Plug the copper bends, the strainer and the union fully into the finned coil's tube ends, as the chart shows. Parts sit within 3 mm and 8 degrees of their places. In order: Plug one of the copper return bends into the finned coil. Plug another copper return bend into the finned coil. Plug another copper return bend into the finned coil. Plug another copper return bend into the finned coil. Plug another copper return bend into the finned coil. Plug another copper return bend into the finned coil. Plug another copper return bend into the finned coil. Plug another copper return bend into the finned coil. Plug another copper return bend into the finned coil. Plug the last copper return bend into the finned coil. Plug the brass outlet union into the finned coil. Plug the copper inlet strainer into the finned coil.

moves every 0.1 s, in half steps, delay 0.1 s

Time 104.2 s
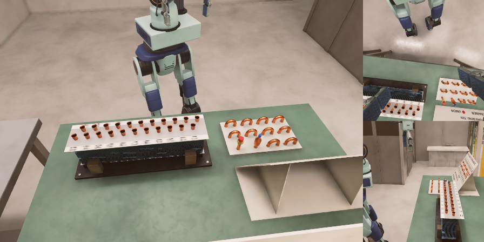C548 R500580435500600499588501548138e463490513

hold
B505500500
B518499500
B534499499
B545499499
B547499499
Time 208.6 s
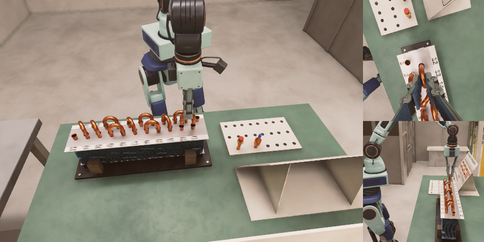C548 R499619363500600500511500401012e500506440

hold
R500500500500500500494
R500504500500498500494
R498508501500498500494
R498510501
R500510500
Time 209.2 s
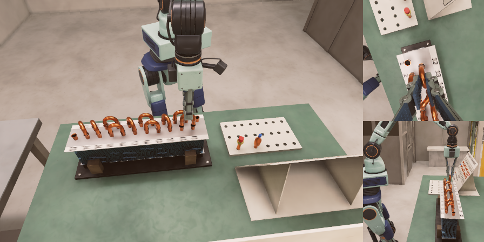C548 R499620364500600500512500401011e500506440

R500512500
R500512500
R500510500
R500510500
R500510500
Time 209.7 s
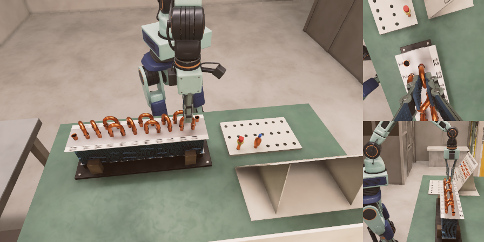C548 R499623364500600500512500401011e500507439

R500510500
hold
R500504500
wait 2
R500502500
R500500500500500500514
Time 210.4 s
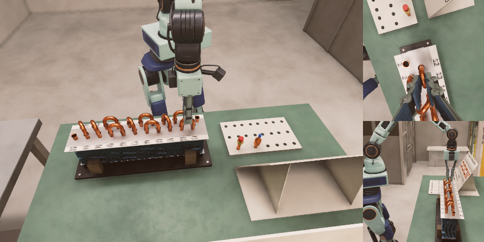C548 R499624364500600500512500401011e501508438

R500500500500500500509
hold
hold
R500496500
R502486499
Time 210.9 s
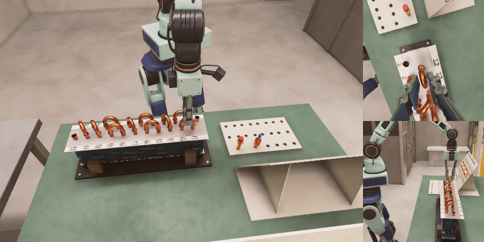C548 R499624364500600500512500401021e501508438

R502472499
R507460502
R518454502500500500519
R538468505500494500500
R561492509500488500500
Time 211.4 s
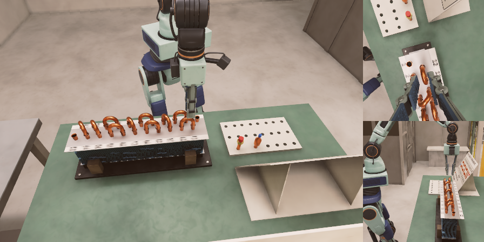C548 R502615364500600499512499401027e501505442

R579516511500482500500
R590534512502474499500
R588548512500472500500
R581560512500472500500
R575568513500472500500
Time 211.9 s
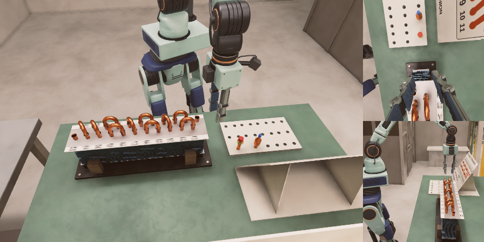C548 R527625367500600500535500407040e510509440

R572572510500472500500
R569574508499472498500
R567572509499474498500
R558568508499480498500
R550564507499486498500
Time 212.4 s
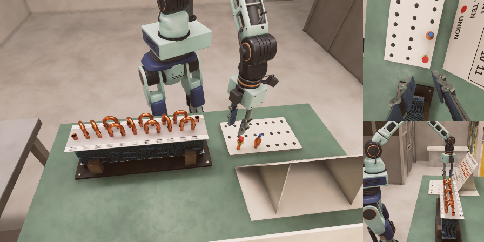C548 R544643370499600501556501417040e518517434

R531550503
R516534503
R505516502
hold
R500500500
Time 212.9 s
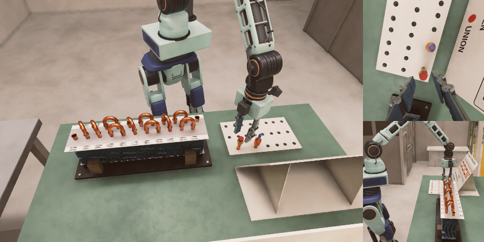C548 R550653371500600500559500420040e524524430

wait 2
R500506500
R500512500
R500518500
R500522500
R500526500
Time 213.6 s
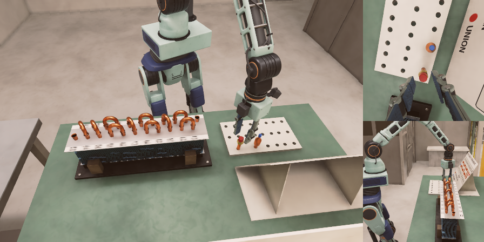C548 R550655371500600500559500419040e524525429

R500526500
R500522500
R500518500498500501483
R500512500
R500506500
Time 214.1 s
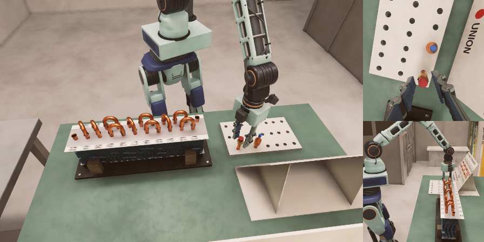C548 R550662371500600500559500419036e525529427

hold
hold
R500490500
R497476499
R496456500
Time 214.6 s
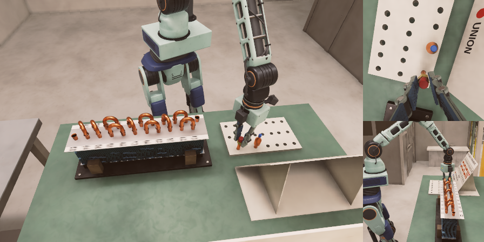C548 R550662371500600500559500419024e525529427

R489440500
R475424496
R457412494
R447408494
R442410494502500499500
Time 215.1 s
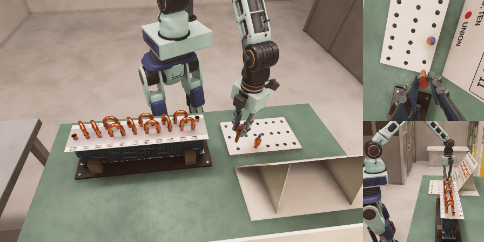C548 R544644370500600499559499420024e519518434

R442408492
R442410494
R442410494
R437412491
R430418490
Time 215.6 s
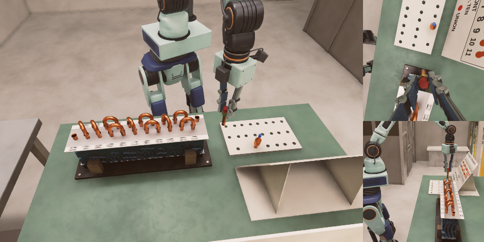C548 R528619368501600500559499419024e508506443

R421430489
R410450488
R401470487
R394484486
R393496486
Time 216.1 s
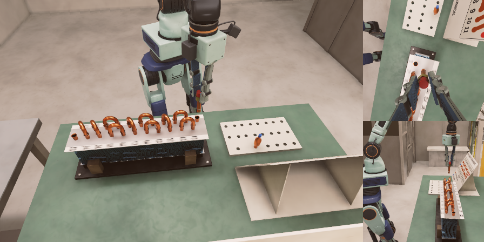C548 R502601365500600500559500419024e496501447

R393502486e461504487
R393502486
R391500487
R394498486
R393500486
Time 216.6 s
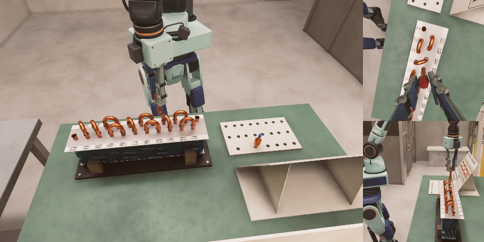C548 R475601362500600500559500419024e488503444

R391500487
R393500486
R393500486498500501500
R393502486
R393500486
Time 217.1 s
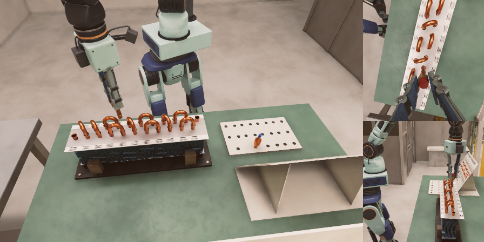C548 R445601358500600500559500419024e477508437

R393500486
R393500486
R406506488
R422516491
R450536493
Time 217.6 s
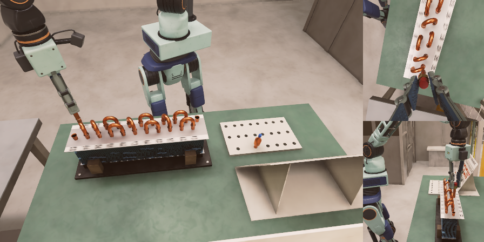C548 R416602355500600501559500419024e463519428

R475554496
R491550499
R498538501
R500518500
R502506499
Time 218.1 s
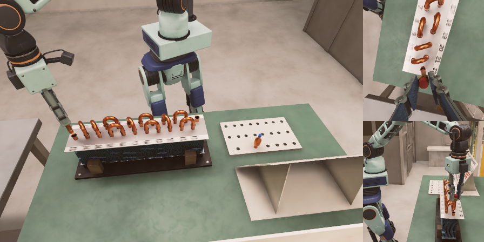C548 R409613354500600500559500419024e458525425

hold
hold
hold
hold
R499502503500500500490
R499506503500500500490
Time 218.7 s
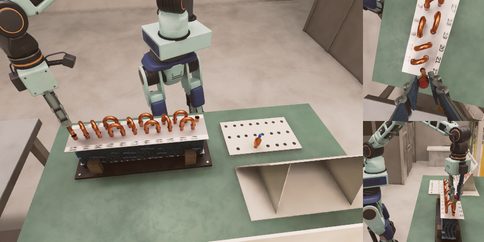C548 R409614354500600500559500419024e458525425

R499510503500500500490
R499512503
R500512500
R500510500
R500510500
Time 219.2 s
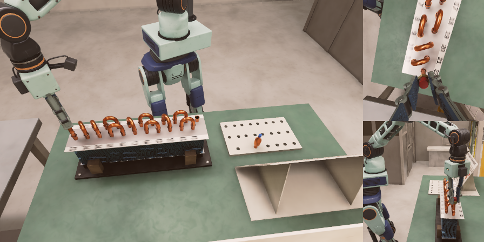C548 R409617354500600500559500419023e458525424

R500510500
R500510500
R500510500
R500510500
R500506500
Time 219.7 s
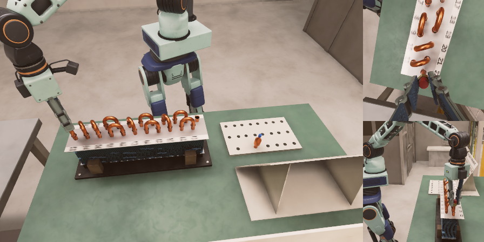C548 R409619354500600500559500419023e458526424

hold
R500506500
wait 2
R500502500
R500500500500500500515
R500500500500500500509
hold
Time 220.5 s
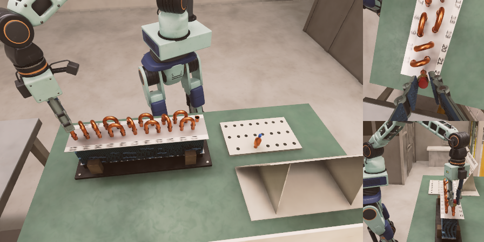C548 R409620354500600500559500420031e458526424

hold
R500496500
R500484500
R500468500
R504450500
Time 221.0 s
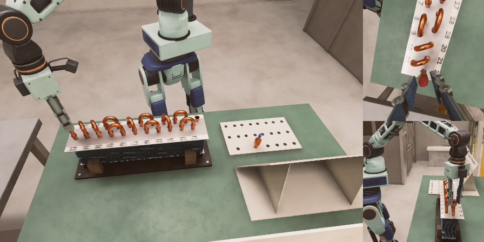C548 R409617354500600500559500419033e458525424

R513440501
R538456505
R562480507502502499507
R587498510502504499500
R602508511500506500500
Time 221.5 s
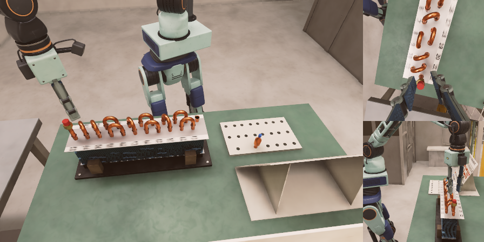C548 R419607356500600500558500419039e463519428

R612512514500510500500
R612512514502512499500
R609512513502512499500
R609510513500512500500
R609510513500512500500
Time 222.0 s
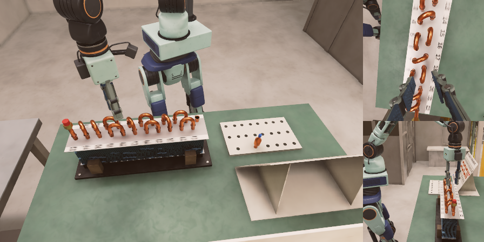C548 R449610359499600500550500414040e478509435

R609510513501510497500
R609512513501510497500
R609512513502512499500
R610512515500512500500
R607512514500512500500
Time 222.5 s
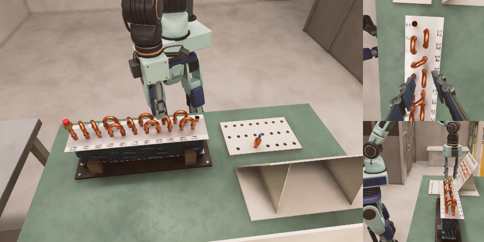C548 R480613362499600500540500409040e491505440

R609510513500512500500
R609512513502512499500
R609514513501512497500
R607518512499510498500
R603530513500510500500
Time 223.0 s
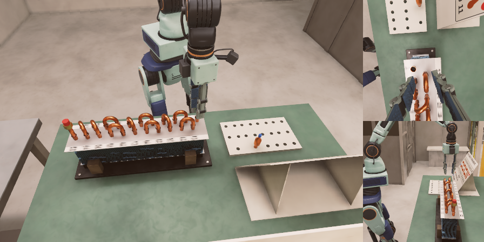C548 R510617366500600500530500404040e503505443

R600542512500512500500
R598550511500512500500
R595554509499512498500
R596556511499512498500
R595554509499510498500
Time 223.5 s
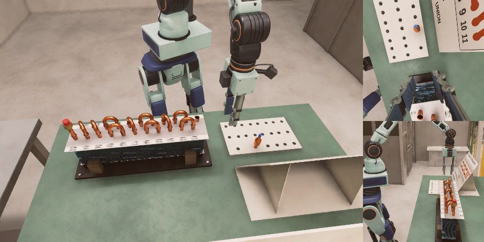C548 R537629369500600500519500402040e516511440

R596554511500508500500e548538485
R596554511500508500500
R586554509499506498500
R571552508
R549544505
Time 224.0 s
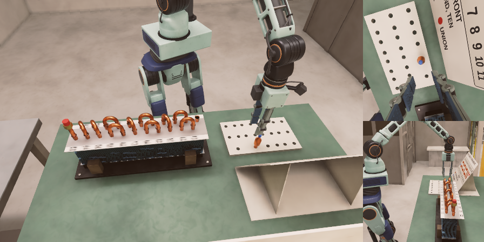C548 R564646372499600501512501401040e533525436

R527532503
R510518503
hold
hold
hold
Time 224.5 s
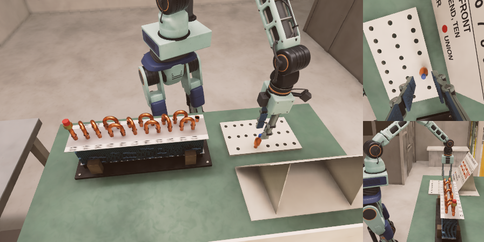C548 R568650372500600500512500401040e535528435

R499506498
R500514500
R498524501
R498530501
R500532500
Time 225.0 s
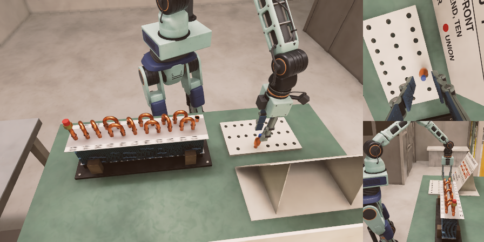C548 R567654372500600500512500401040e535529434

R500532500
R500528500
R500522500500502500482
R500514500
R500508500
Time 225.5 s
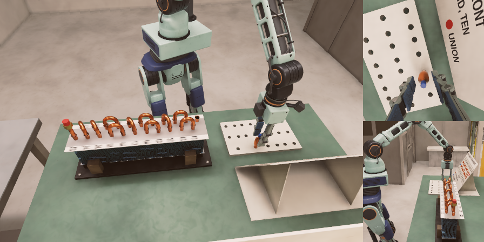C548 R567662373500600500511500401032e537534431

hold
R500502500
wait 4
R500490500
R500476500
R496456500
